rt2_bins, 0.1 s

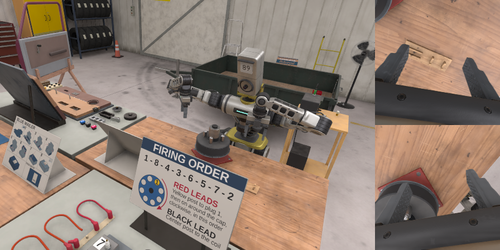R 309 -301 231, 0 0 -100, -72 -69 0, 80. L 310 149 233, 0 -1 -100, -24 97 -1, 80. Base. Camera 1434 422 865, -75 -46 -47, -55 83 6

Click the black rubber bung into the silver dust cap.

0 128 128 128 128 128 128 69 128 128 128 128 128 128 71 128 128 128
